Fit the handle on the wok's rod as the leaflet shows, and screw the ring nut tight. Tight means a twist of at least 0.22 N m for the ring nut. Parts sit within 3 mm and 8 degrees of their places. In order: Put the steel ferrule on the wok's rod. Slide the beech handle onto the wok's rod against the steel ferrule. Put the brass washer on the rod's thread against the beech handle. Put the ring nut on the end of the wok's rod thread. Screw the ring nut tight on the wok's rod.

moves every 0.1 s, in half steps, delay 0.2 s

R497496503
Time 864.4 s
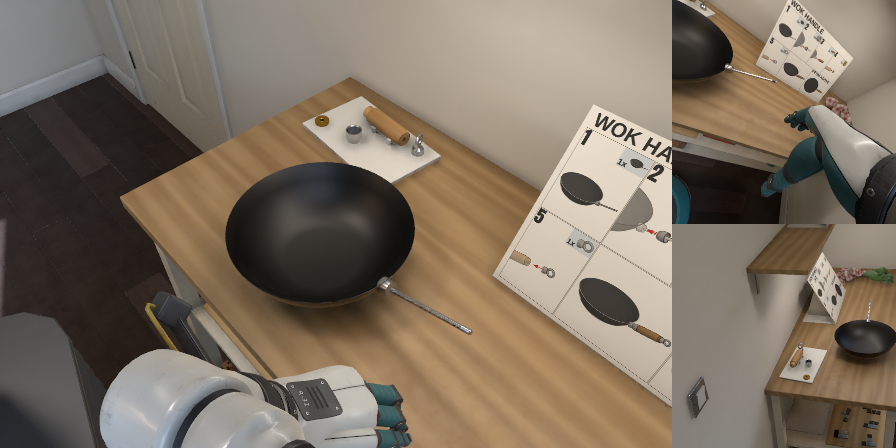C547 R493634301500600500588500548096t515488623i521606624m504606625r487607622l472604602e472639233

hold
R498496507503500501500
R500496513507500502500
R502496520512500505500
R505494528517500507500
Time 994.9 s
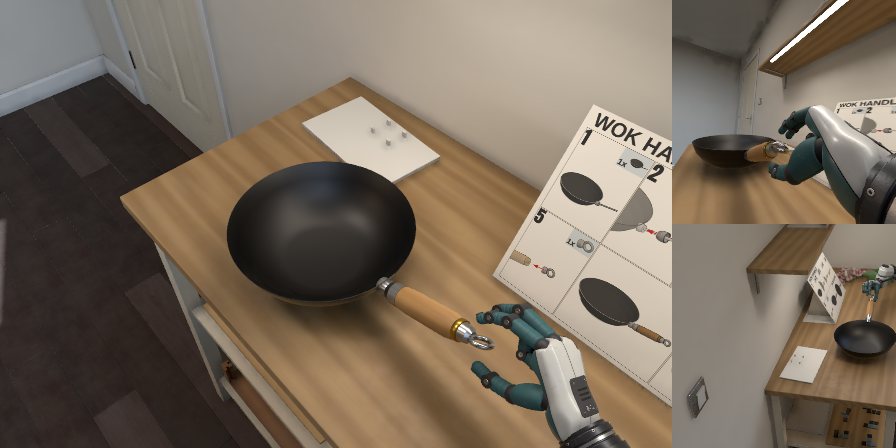C547 R541652336438541567517423562048t515515624i524578626m507578625r490540566l478539560e545649213

Ri500488500m500488500
R496498501502500499500t500512500i500492500m500492500
Rt500504500i500495500m500496500
Rt500499500i500498500m500499500
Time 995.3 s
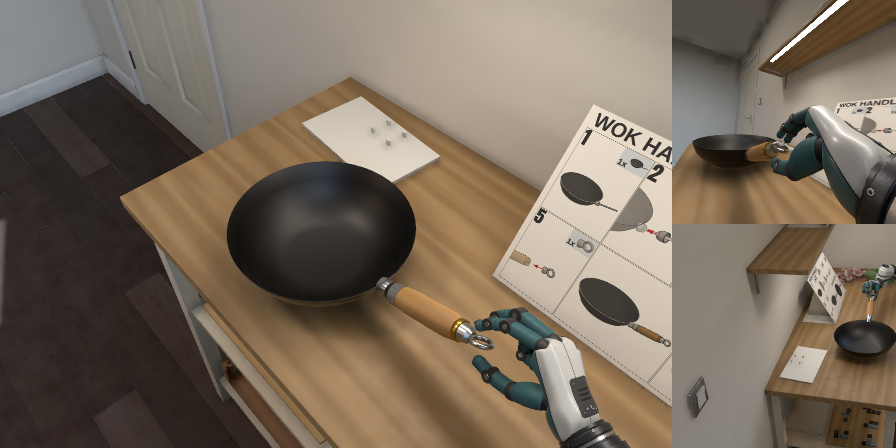C547 R541652336438541567517424562028t515525625i524568626m507568626r490540566l478539560e545649213

Rt501505499i500495499m500495499r500500499l500500499
Rt500501500i500499500m500499500r500501500l501500500
Rt500505500i500495500m500495500r500500501
Rt500503500i500496500m500495500r500500501
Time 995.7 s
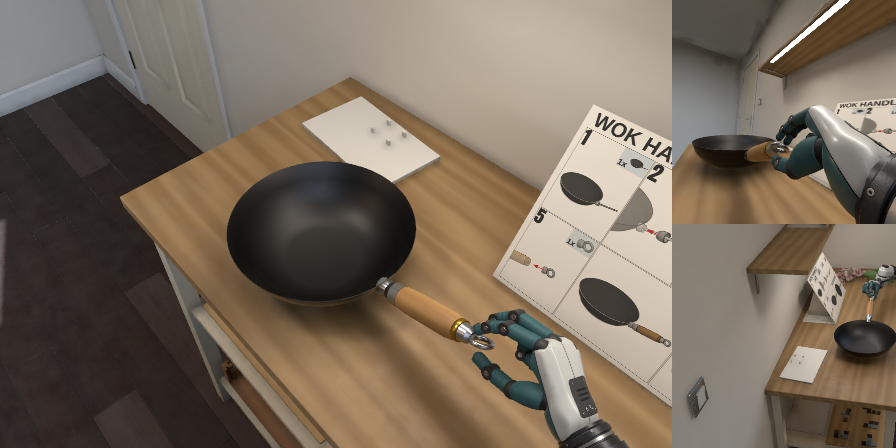C547 R540652336439541568517423562020t515528624i524563625m507564625r490540566l478539559e545650213

Rt500504500i500494500
Rt500505500i500494500m500495500
Ri500495500m500495500
Rt500504500i500494500m500495500
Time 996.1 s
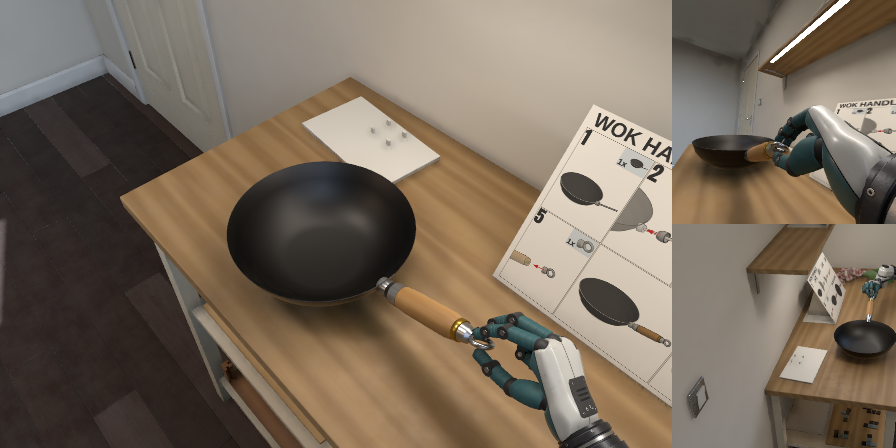C547 R540652336439541568517423562012t515532624i524559625m507559625r490540566l479539560e545650213

Rt500505500i500497500m500494500
Rt500505500i500500499m500500499
Rt500505500m500502500
Rt500506498i499495499m499496498r500500499
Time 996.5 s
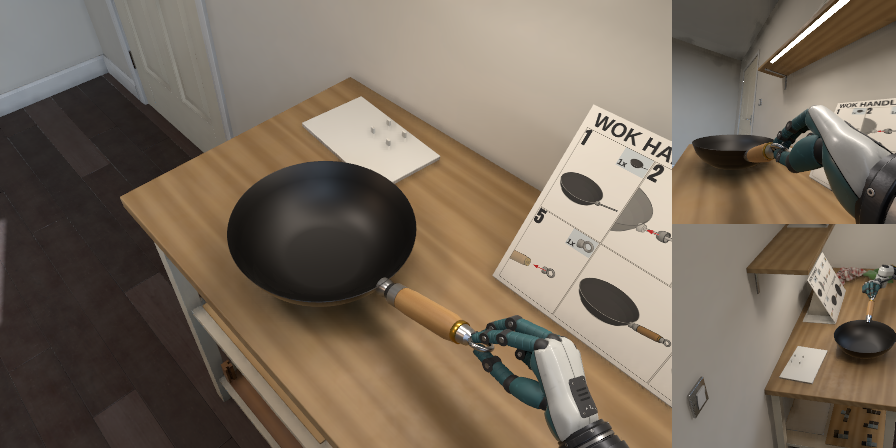C547 R540652336439541568517423562002t515537624i524554626m507554626r490540566l479539560e545650213

Rt501516493i497488496m499487495r500500497l500500498
Rt503526487i496482493m498482491l500500497
Rt502521490i497487495m499487493r500500497
R497496499498500501500t502520491i497490496m498489494r500500497l501500497
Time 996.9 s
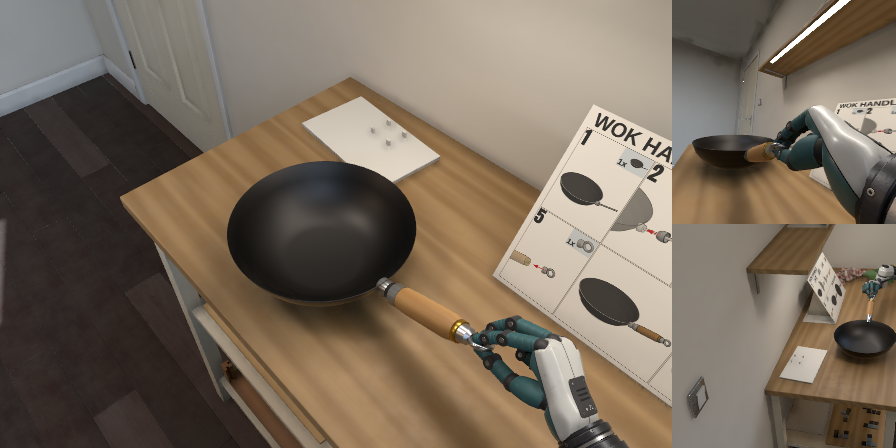C547 R540652336439541568517423561000t515540624i523551625m507553625r490540565l479539559e545650213

R499496498490504509500t501523489i495490496m497489494r500500497
R499498498481510521500t501522490r500500497l501501498
R499498498475514527500t502521491i498491496r500500497l500500498
R497498497474514529500t503524489i498490495m497486493l500500498
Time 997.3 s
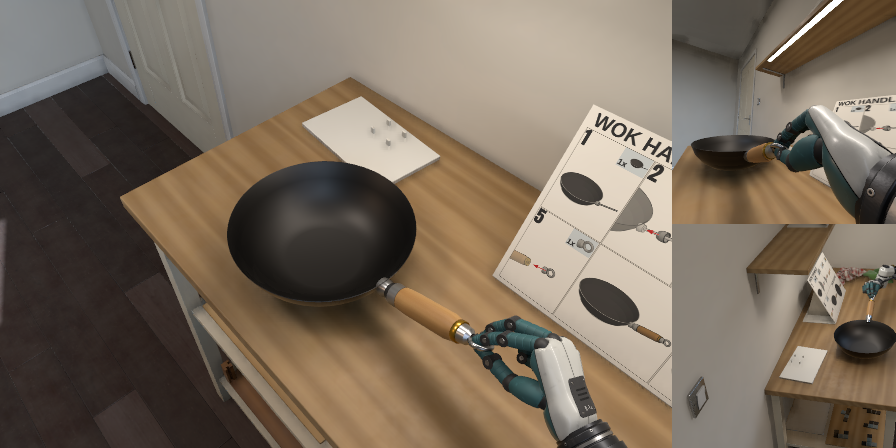C547 R540652336438540568521426563000t515540623i523550625m508553625r490540561l479539555e545650213

R497498499475512527500t505527487i497489495m497484491r500501497l500500498
R497498499477512526500t505529486m496483490l500501498
R497496499478510524500
R497496499480510523500t507528486i498488493r499501499l500501499
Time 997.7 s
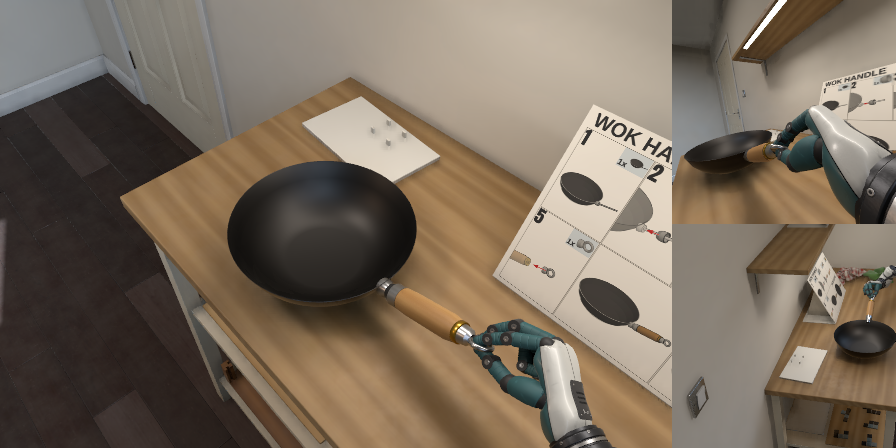C547 R540653336437539567540442571000t514540623i522548624m509553625r491540558l479540553e545649209

R497496499480510523500
R497498499480512523500
R497496499479512526500i495490495r500501499l500501499
R497496499479510526500
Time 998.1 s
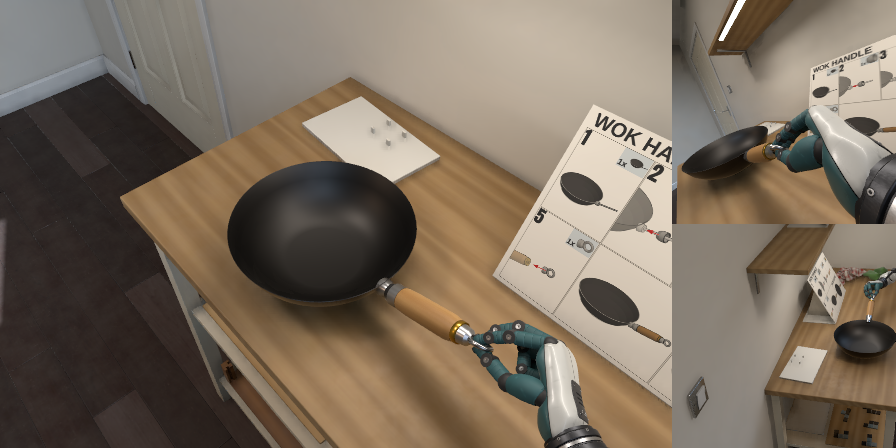C547 R540653336436537567553458574000t514539624i525547623m507554625r490541557l479541552e541653208

R499498496478510524500
R497498499480510523500t510528486i499489494r500501499
R497498499480510523500
R497496499481510525500
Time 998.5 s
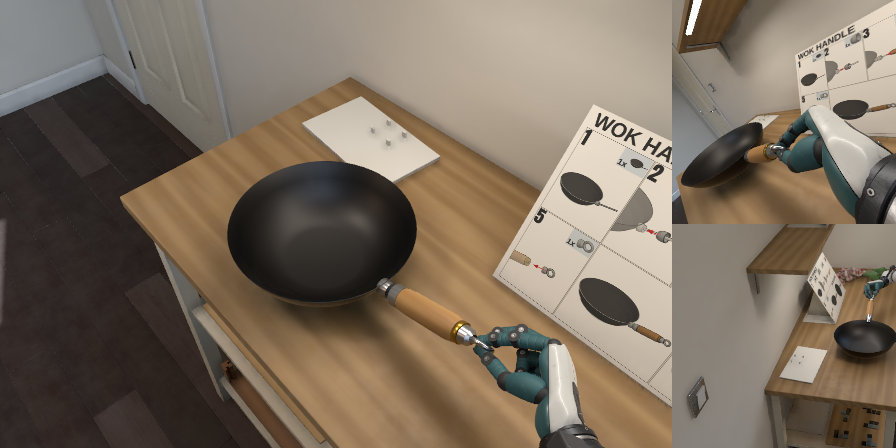C547 R541653336435536567562474574000t511540623i519547623m507554625r490542556l478542551e538657208

R497496497478510524500
R497496497480508523500i495491496m497479489
R497496497487506517500
hold
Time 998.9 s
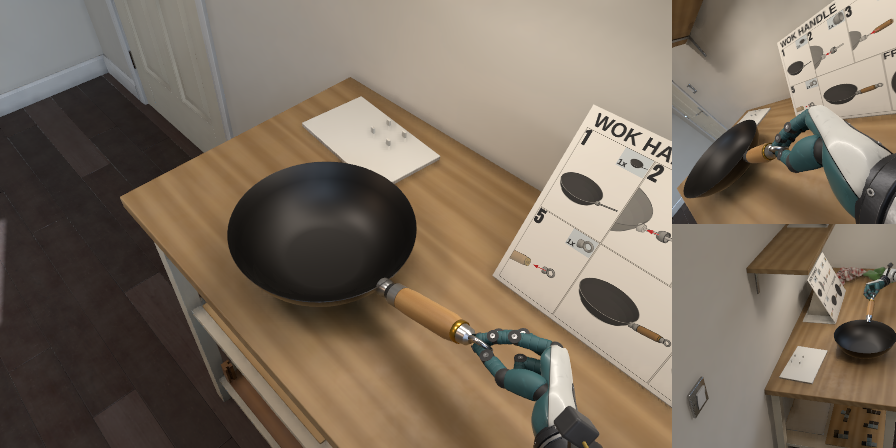C547 R541653336435534568570494571000t514540623i525545623m507556626r490543556l478542551e536659209

R497494497497498503500t509528486i495491495m496477487
hold
Rt510527486i496492495m496478487
hold
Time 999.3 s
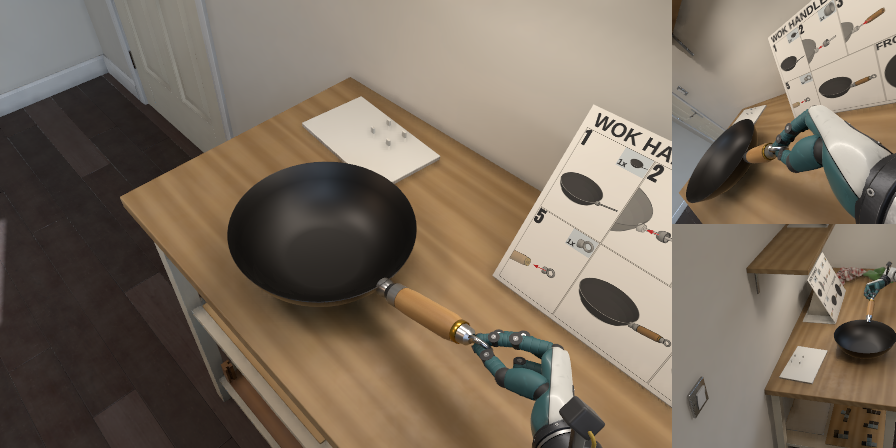C547 R541653336435533568573503569000t513540623i521545623m508557627r490543556l478542551e535660210

Rt510522491i501493496m497483491
R497496497501498497500t504508498i501497499m499494498
R495494497505494490500t500499500i500501500m500501500
R492494496517488476500t500497500i499503501m499504500
R492496496527482466500t500496500i498505501m500505500
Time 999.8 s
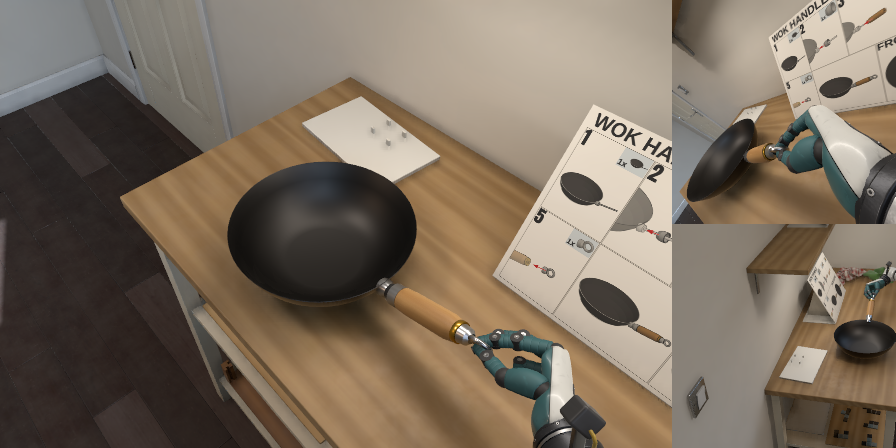C547 R541653336435533568573502569000t512539623i520545622m509556626r490543556l478542551e536659210

R494496496524486471500t502485500i499523503m499516499r500499504l500498504
R497496497515492481500t503485501i501519502m499516499l500499503
R497496499515490481500i503516501m499511499r500498507l501498506
R497496503521486472500i503510500m499502499r500499504l500499503
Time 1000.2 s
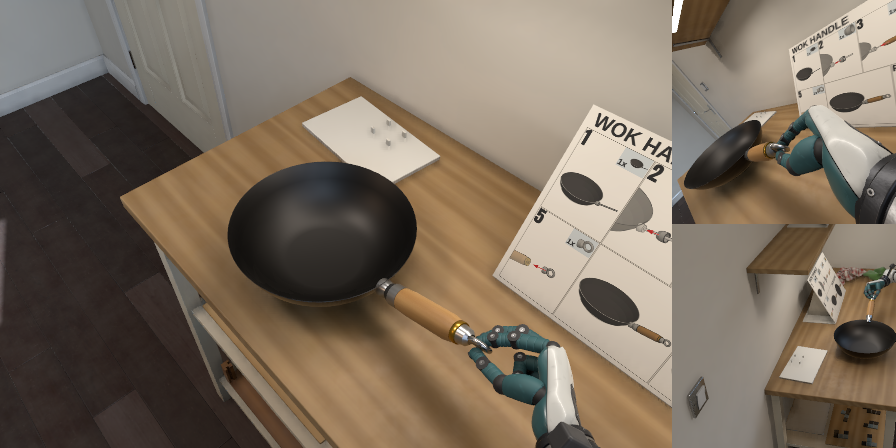C547 R540652335435536567565480573010t512533624i518553624m508563626r490542556l478541551e537657207

R499494504522486472500t501498500i504506500r500500502l500500503
R501496502i503504500r500500502l500500502
Rt501499500i502502500
Rr500500502
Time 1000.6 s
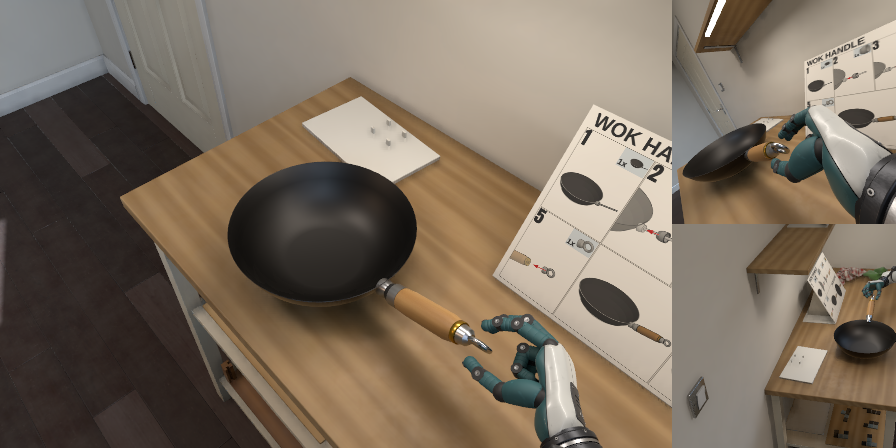C547 R540652335436538567555462575036t514522624i521571625m507574625r490541562l478540557e540654207

Rr500500502l501500501
hold
hold
R494496502r500500501l500499501
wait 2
